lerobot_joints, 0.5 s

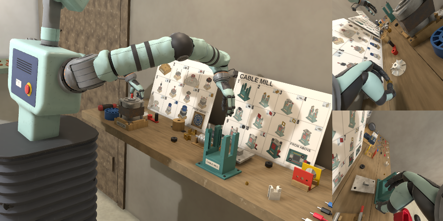R joints 110 62 -119 68 -124 120 -84, 544 -437 177, 0 0 -100, -46 -89 0, 42, tips 13 12 104, 17 66 105, 3 66 105. L joints 65 51 -57 76 -98 67 118, 575 171 46, 0 0 -100, -33 94 0, 1, tips 15 -28 90, 16 -46 92, 5 -37 56. Torso joints 252. Base. Camera -532 -1280 612, 64 70 -32, 75 -66 6
{"right_j1.pos": 110.1, "right_j2.pos": 62.1, "right_j3.pos": -118.6, "right_j4.pos": 68.3, "right_j5.pos": -123.8, "right_j6.pos": 120.1, "right_j7.pos": -84.4, "right_grip.pos": 52, "right_thumb_x.pos": 12.6, "right_thumb_y.pos": 12.0, "right_thumb_z.pos": 104.3, "right_index_x.pos": 17.4, "right_index_y.pos": 66.4, "right_index_z.pos": 105.3, "right_middle_x.pos": 3.2, "right_middle_y.pos": 65.9, "right_middle_z.pos": 105.3, "left_j1.pos": 65.1, "left_j2.pos": 51.4, "left_j3.pos": -57.2, "left_j4.pos": 76.2, "left_j5.pos": -98.1, "left_j6.pos": 67.2, "left_j7.pos": 117.9, "left_grip.pos": 1, "left_thumb_x.pos": 14.8, "left_thumb_y.pos": -27.9, "left_thumb_z.pos": 90.0, "left_index_x.pos": 15.7, "left_index_y.pos": -46.3, "left_index_z.pos": 91.7, "left_middle_x.pos": 5.4, "left_middle_y.pos": -36.6, "left_middle_z.pos": 55.6, "t1.pos": 251.6, "forward.pos": 0.0, "left.pos": 0.0, "turn_left.pos": 0.0}

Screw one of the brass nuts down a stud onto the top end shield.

{"right_j1.pos": 110.0, "right_j2.pos": 62.0, "right_j3.pos": -118.6, "right_j4.pos": 68.2, "right_j5.pos": -123.8, "right_j6.pos": 120.0, "right_j7.pos": -84.4, "right_grip.pos": 51, "right_thumb_x.pos": 12.5, "right_thumb_y.pos": 12.1, "right_thumb_z.pos": 104.2, "right_index_x.pos": 17.4, "right_index_y.pos": 66.2, "right_index_z.pos": 105.3, "right_middle_x.pos": 3.2, "right_middle_y.pos": 66.5, "right_middle_z.pos": 105.4, "left_j1.pos": 67.2, "left_j2.pos": 59.6, "left_j3.pos": -56.6, "left_j4.pos": 107.4, "left_j5.pos": -113.0, "left_j6.pos": 66.0, "left_j7.pos": 156.6, "left_grip.pos": 0, "left_thumb_x.pos": 15.3, "left_thumb_y.pos": -32.3, "left_thumb_z.pos": 88.3, "left_index_x.pos": 16.4, "left_index_y.pos": -42.2, "left_index_z.pos": 89.7, "left_middle_x.pos": 5.5, "left_middle_y.pos": -37.7, "left_middle_z.pos": 52.9, "t1.pos": 251.6, "forward.pos": -0.1, "left.pos": 0.1, "turn_left.pos": 0.0}
